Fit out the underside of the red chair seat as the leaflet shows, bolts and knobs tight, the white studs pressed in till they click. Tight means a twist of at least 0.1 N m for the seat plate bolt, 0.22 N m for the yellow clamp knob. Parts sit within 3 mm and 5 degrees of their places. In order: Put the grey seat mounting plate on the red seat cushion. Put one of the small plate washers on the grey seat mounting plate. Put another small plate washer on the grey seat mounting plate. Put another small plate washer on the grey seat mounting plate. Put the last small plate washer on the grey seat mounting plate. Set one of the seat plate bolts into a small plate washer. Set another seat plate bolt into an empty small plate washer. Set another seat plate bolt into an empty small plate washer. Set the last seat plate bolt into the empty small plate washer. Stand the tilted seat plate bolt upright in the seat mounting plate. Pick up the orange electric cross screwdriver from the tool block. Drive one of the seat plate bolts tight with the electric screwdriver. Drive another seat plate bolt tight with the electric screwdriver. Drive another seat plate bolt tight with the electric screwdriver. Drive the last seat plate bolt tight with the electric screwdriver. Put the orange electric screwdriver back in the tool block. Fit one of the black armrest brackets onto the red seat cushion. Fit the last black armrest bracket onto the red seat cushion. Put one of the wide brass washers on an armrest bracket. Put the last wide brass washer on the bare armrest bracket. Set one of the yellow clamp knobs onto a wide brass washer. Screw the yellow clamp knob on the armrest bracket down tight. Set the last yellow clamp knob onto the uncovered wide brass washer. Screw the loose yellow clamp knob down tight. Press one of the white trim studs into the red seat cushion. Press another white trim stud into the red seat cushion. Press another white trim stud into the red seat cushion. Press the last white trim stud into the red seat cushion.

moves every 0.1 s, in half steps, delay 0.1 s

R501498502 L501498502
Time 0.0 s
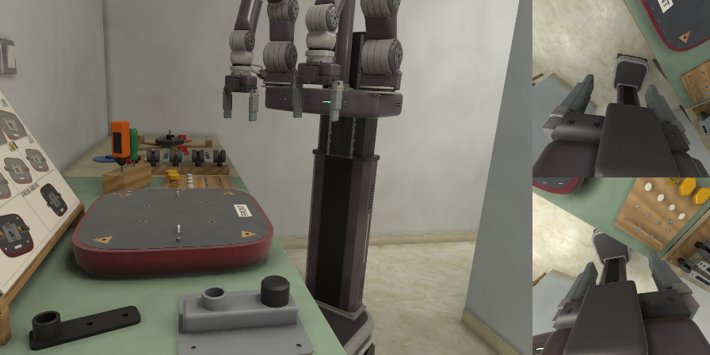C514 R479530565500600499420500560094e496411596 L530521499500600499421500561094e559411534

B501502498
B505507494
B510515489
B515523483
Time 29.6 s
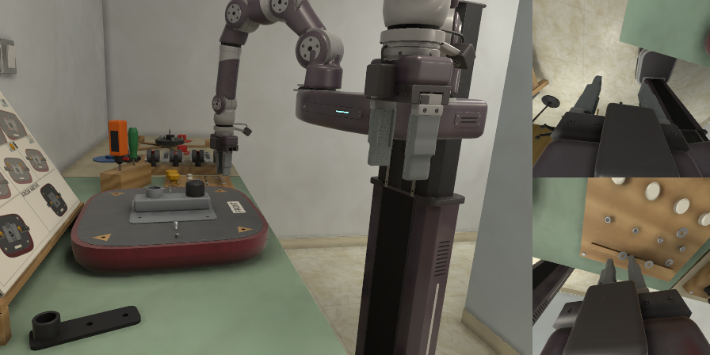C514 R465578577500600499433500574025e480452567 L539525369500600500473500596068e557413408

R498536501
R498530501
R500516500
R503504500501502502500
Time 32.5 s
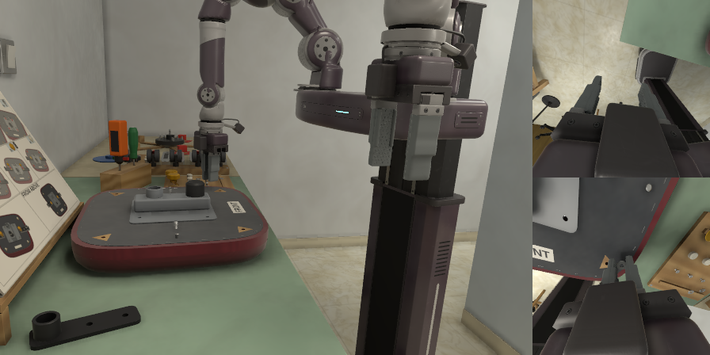C514 R461568513499600500429499571018e471441512 L539525368500600500473500596068e557413408

R486484404499498498500
R490492425
R494502446498498501500
R498508471
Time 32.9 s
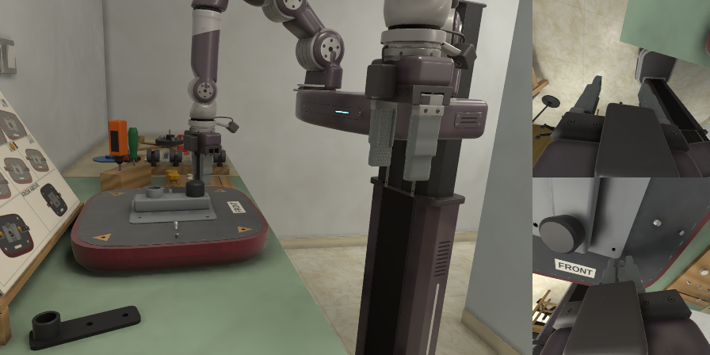C514 R459567494500600500429500570018e473440500 L539525368500600500473500596068e557413408

R497510487
R499508498
R500504503500500500500
hold
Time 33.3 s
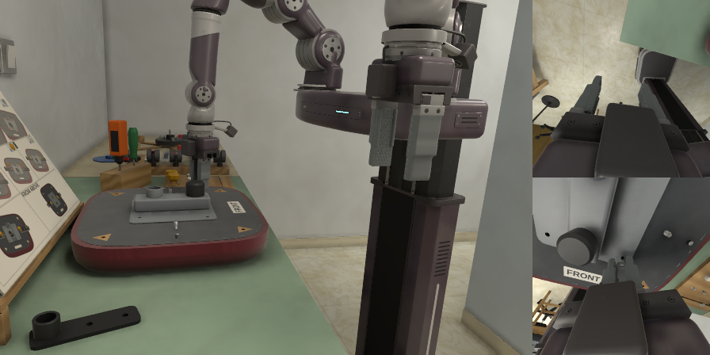C514 R459568491499600499428500570018e472442498 L539525368500600500473500596068e557413408

R501498502
hold
R501504502
R501518502
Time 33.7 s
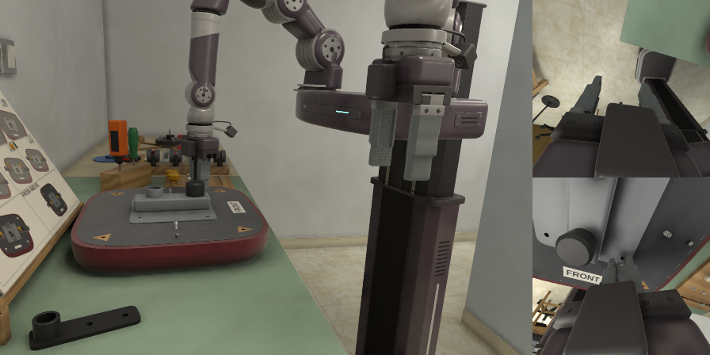C514 R459569491499600499428500570018e472442498 L539525368500600500473500596068e557413408

R501524502
R501520502
R501514502
R501512502
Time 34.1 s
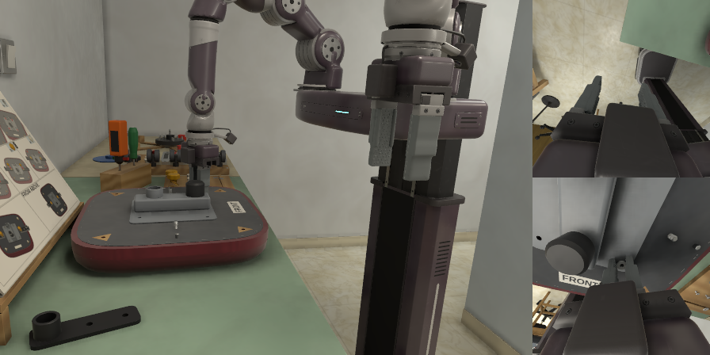C514 R459574491499600499428500570018e471447497 L539525368500600500473500596068e557413408

R501508502
hold
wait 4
R501498504
hold
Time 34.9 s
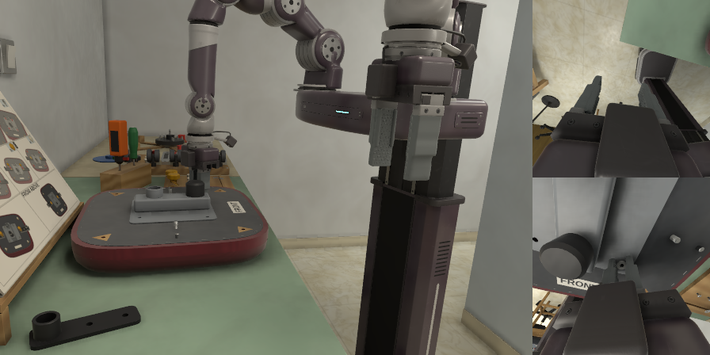C514 R459575491499600499428500570018e470448497 L539525368500600500473500596068e557413408

hold
hold
R501500502500500500510
R501500502500500500505
hold
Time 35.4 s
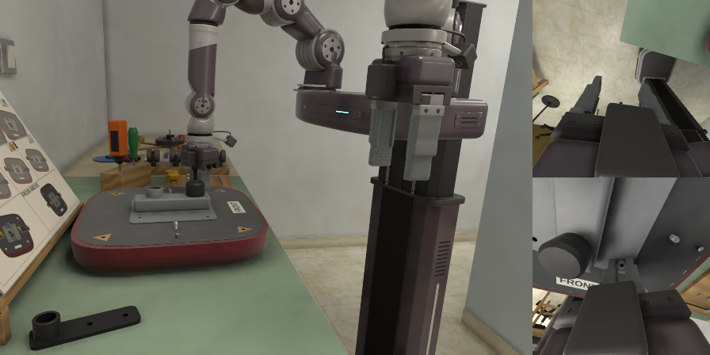C514 R459575491499600499428500570019e470448498 L539525368500600500473500596068e557413408

hold
R502492509
R503478523
R504476550
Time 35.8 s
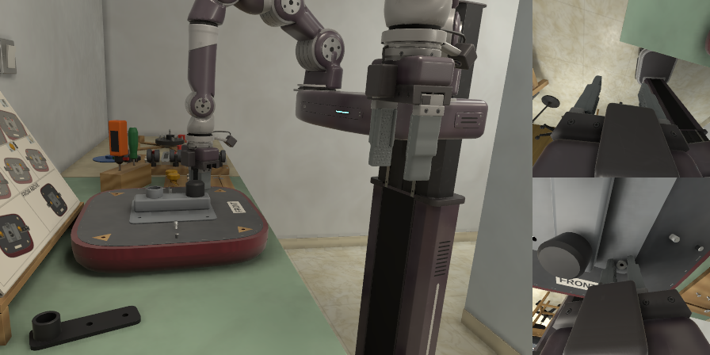C514 R459574492499600499428500570023e470446499 L539525368500600500473500596068e557413408

R504484583500502500500e501484570 Le499500498
R502494610
R505500628500504500500
R506502632500504500503
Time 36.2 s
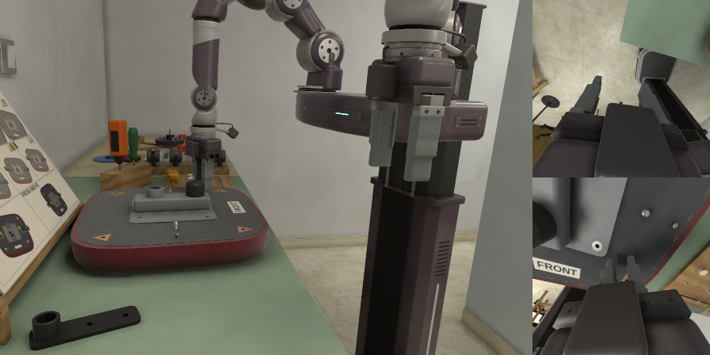C514 R459571511499600500429500571023e469444517 L539525368500600500473500596068e557413408

R508504631
R505504630500502500500
R503504632500502500500
R502506633500504500500
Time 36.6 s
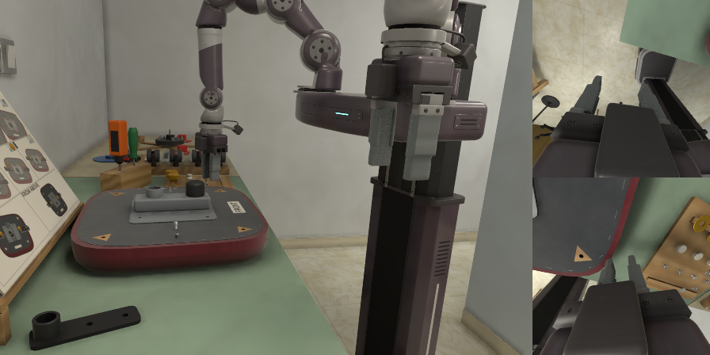C514 R460572536499600499430500572026e468444536 L539525368500600500473500596068e557413408

R497506634
R496506635502502499500
R496506635502502499500
R497504629500504500500
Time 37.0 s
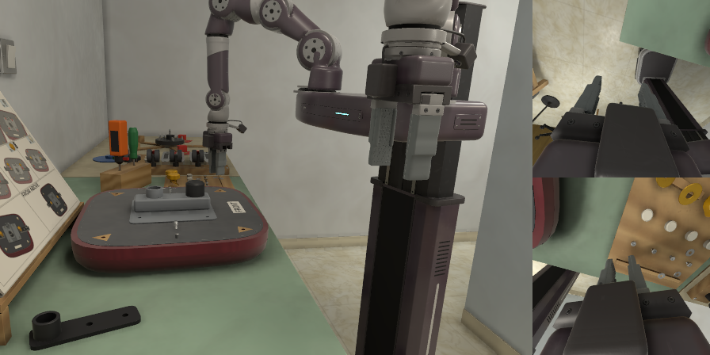C514 R462574564500600500432500573026e470447561 L539525368500600500473500596068e557413408

R496502619
R501506593501502502500
R504514560
R502514532
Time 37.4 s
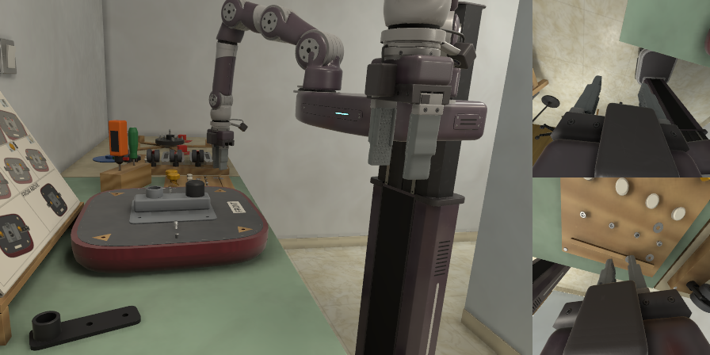C514 R462576590500600499434500575026e477452578 L539525369500600500473500596068e557413408

R500512513
R500508503
hold
hold
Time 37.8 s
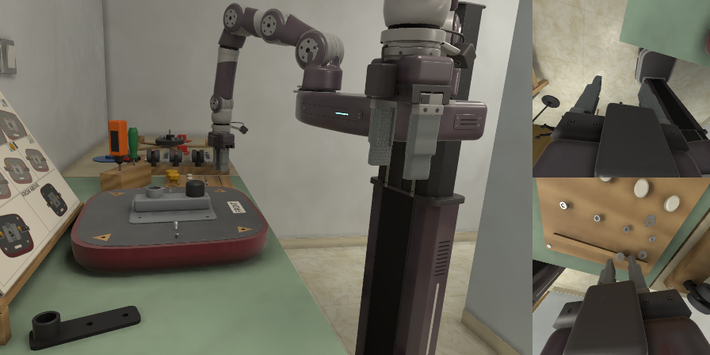C514 R462579592500600500433500575026e477454579 L539525369500600500473500596068e557413408

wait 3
R502498499
hold
hold
R504512499
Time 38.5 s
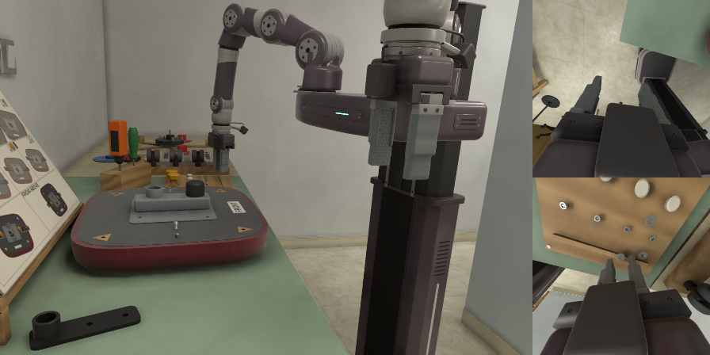C514 R462579592500600500433500575026e477454579 L539525369500600500473500596068e557413408

R506526498
R506530498
R504526499
R502514499
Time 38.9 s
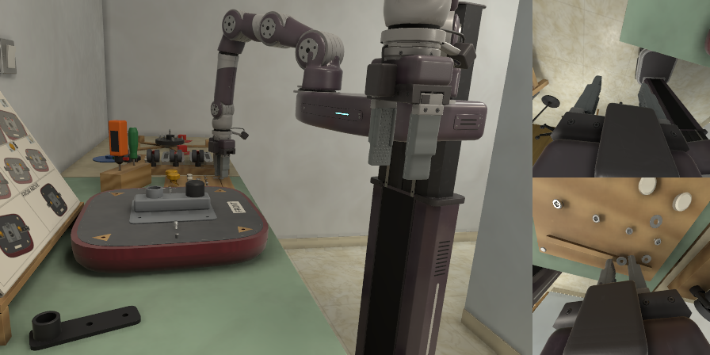C514 R462585592500600500433500575026e476459580 L539525369500600500473500596068e557413408

hold
hold
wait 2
R501500502
hold
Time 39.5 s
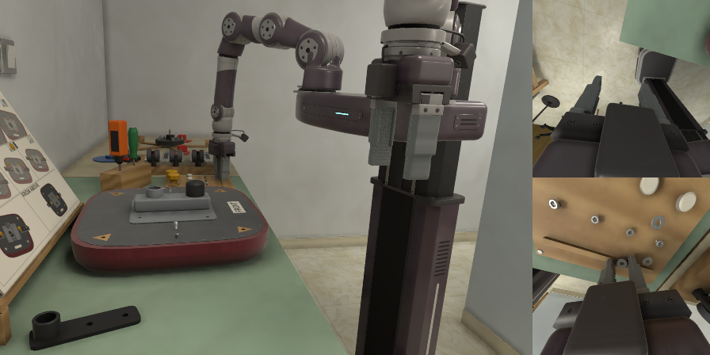C514 R462586592500600500433500575026e476460580 L539525369500600500473500596068e557413408

R502500499
hold
hold
R502500499500500500497
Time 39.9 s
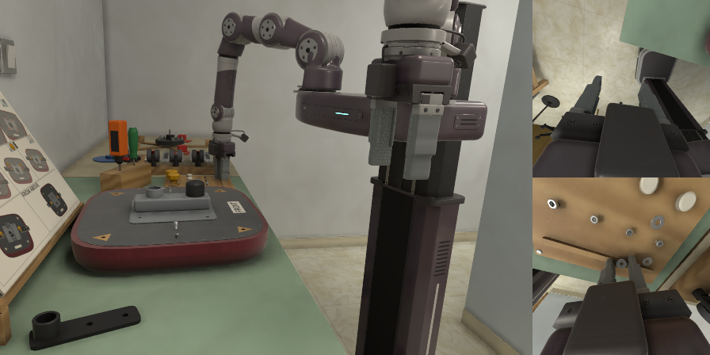C514 R462586592500600500433499575026e476460580 L539525369500600500473500596068e557413408

hold
R502500499500500500496
hold
R502500499500500500497
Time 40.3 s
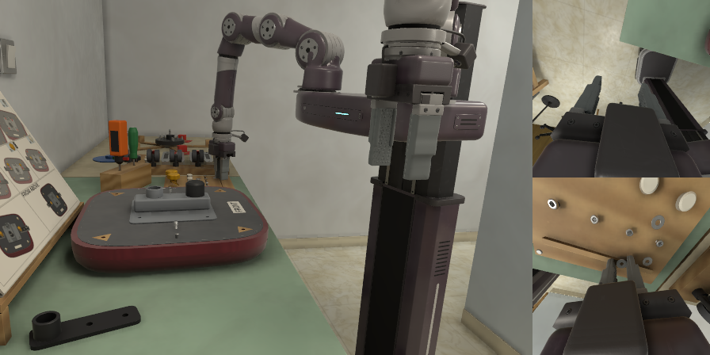C514 R462586592500600501434499575022e476460580 L539525369500600500473500596068e557413408

hold
R502500499500500500497
hold
hold
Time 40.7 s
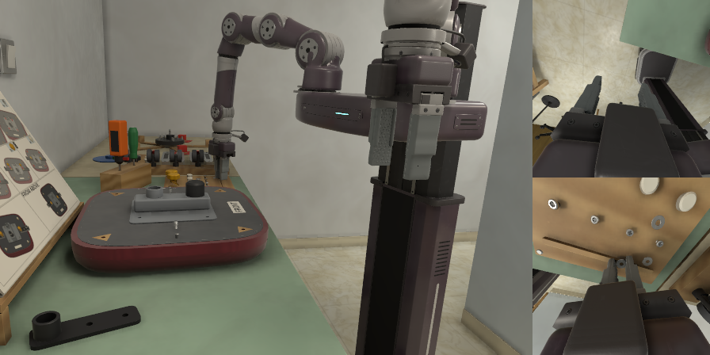C514 R462586592500600501434499575018e476460580 L539525369500600500473500596068e557413408

R501500502500500500496
R501500502500500500509
hold
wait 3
R502486486
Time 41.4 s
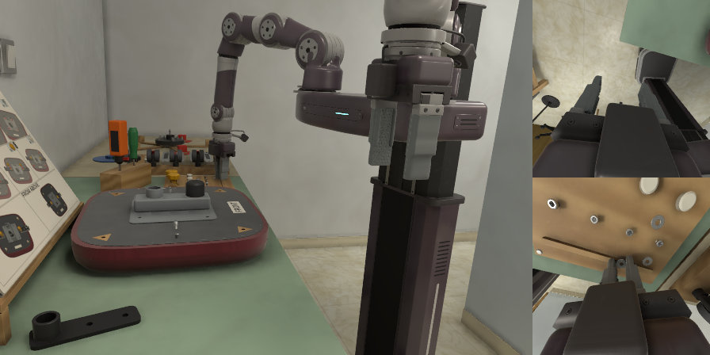C514 R462586592500600501434499575019e476460580 L539525369500600500473500596068e557413408

R503472468
R507466434
R506468404498498501500
R508468383
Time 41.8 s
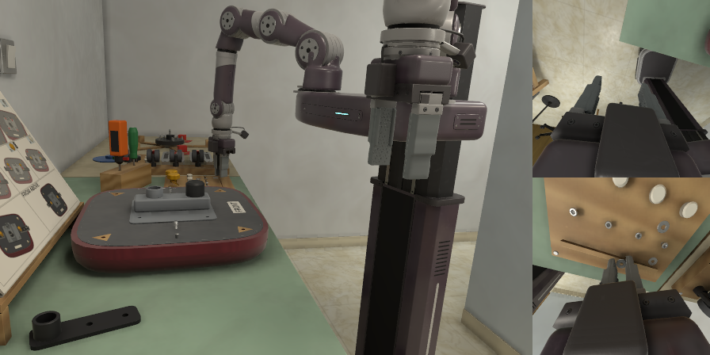C514 R463581582499600501433499575019e473453572 L539525369500600499473500596068e557413408

R509468374500498500500
R507468373499498498500
R507468373
R509468371497498500500
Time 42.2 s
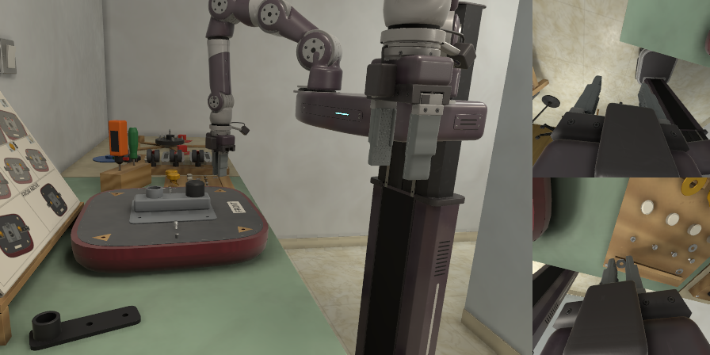C514 R464574555499600501432499574019e467445551 L539525368500600500473500596068e557413408

R509466371
R507466373498498501500
R510468373497498500500
R509468374497498500500
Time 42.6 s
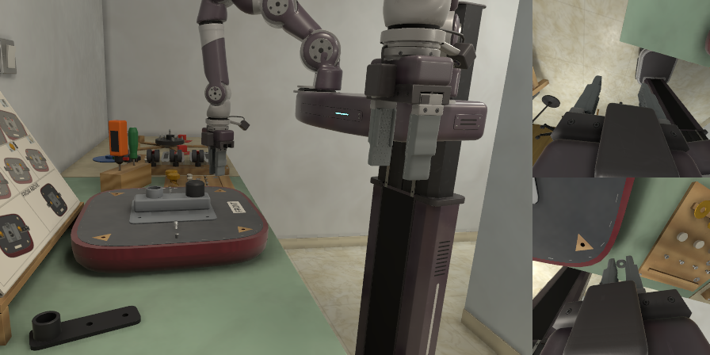C514 R465567527499600501431498573019e468438524 L539525368500600500473500596068e557413408

R510468379497498500500
R509472394497498500500
R504478414
R503480422500498500500
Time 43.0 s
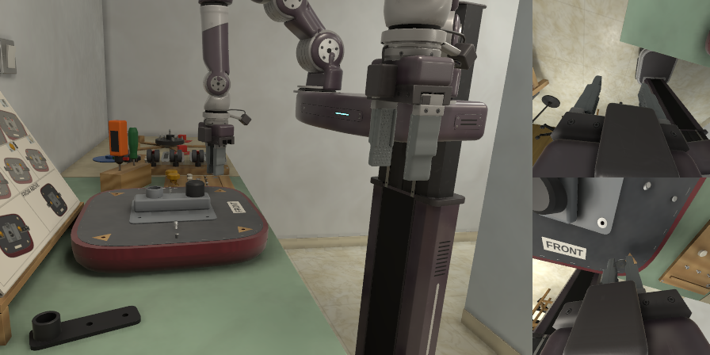C514 R467561502499600500430499572019e476433504 L539525368500600500473500596068e557413408

R504476408500498500500
R506470387498498501500
R507476373
R508488370499498498500
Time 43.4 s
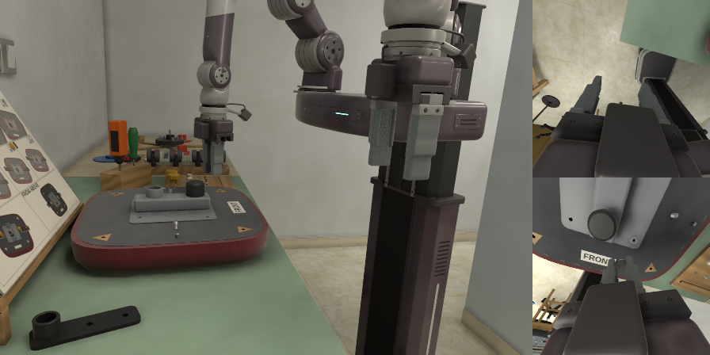C514 R467556484499600500430499571019e483430494 L539525368500600500473500596068e557413408

R507522391
R505556418497498500500
R502562450
R502550476
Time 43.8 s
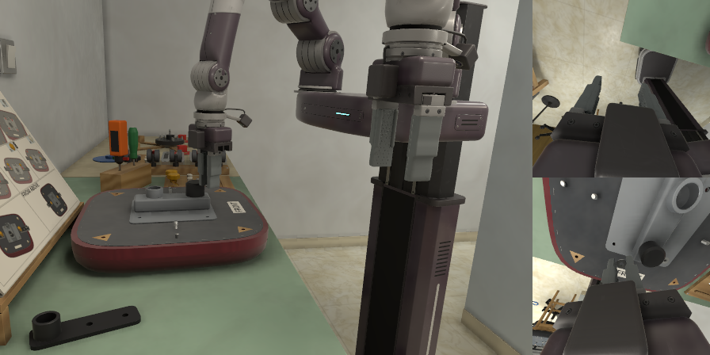C514 R469563460500600500429499570019e487441478 L539525368500600500473500596068e557413408

R501532492
R502518499
R501508502
hold
